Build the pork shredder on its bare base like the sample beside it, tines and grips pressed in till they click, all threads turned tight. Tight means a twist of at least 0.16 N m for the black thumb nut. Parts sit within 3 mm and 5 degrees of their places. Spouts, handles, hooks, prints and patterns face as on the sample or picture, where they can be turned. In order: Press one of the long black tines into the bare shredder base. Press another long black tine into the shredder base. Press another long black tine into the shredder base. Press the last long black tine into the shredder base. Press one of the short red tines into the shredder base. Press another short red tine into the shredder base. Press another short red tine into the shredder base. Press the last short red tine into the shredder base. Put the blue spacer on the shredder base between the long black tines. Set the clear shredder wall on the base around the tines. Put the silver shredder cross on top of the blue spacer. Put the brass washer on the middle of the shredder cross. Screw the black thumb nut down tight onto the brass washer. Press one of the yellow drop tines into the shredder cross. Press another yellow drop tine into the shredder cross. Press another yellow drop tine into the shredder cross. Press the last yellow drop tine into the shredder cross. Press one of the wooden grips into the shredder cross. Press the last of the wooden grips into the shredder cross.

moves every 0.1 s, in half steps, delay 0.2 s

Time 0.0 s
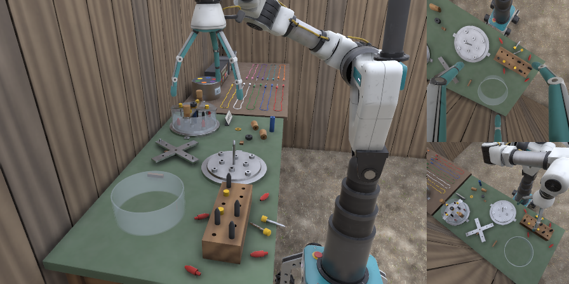C527 R499559449500600500478500402175t500404700i583548700m417548700e541519524

R503498499
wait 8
R502498496
Rt500506500i495497500m505497500
R502496496t500512500i490494500m510494500e505490498
Rt500512500i490494500m510494500e505488498
Rt500511500i491495500m509495500
Rt500511500i490495500m510495500
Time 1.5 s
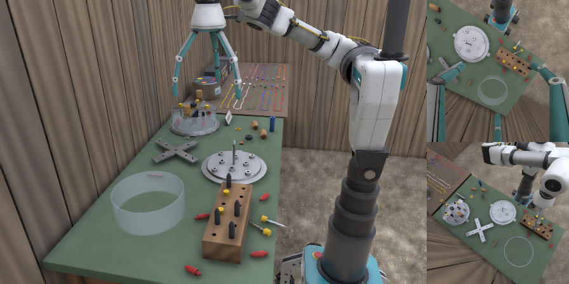C527 R498559449500600500478500402165t500411700i577544700m423544700e541519524

R503498499t500511500i491495500m509495500
Rt500511500i491495500m509495500
Rt500511500i491494500m509494500
Rt500511500i491494500m509494500
R504498497t500511500i490494500m510494500
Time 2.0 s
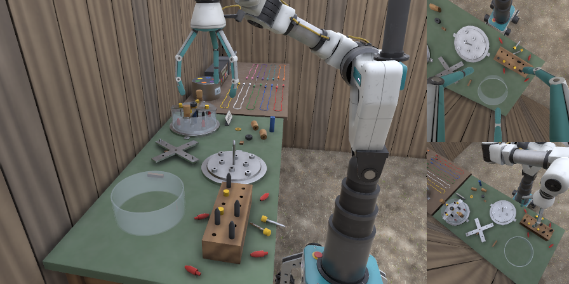C527 R498559449500600500478500402129t500430700i562536700m438536700e542517524

R504496495t500511500i490495500m510495500
Rt500511500i490495500m510495500
Rt500512500i490494500m510494500
Rt500512500i490494500m510494500
Rt500512500i490494500m510494500
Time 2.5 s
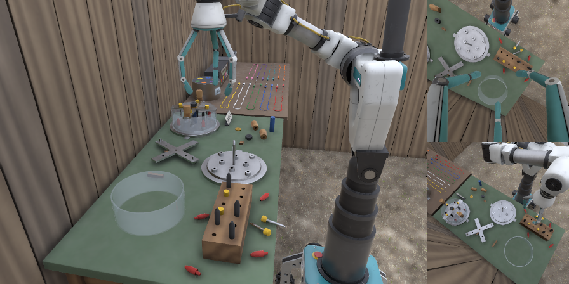C527 R499558449500600500478500402092t500449700i546527700m454527700e542517524

Rt500512500i489494500m511494500
Rt500513500i489494500m511494500
Rt500513500i489494500m511494500
Rt500512500i489493500m511494500
Rt500506500i490494500m510494500
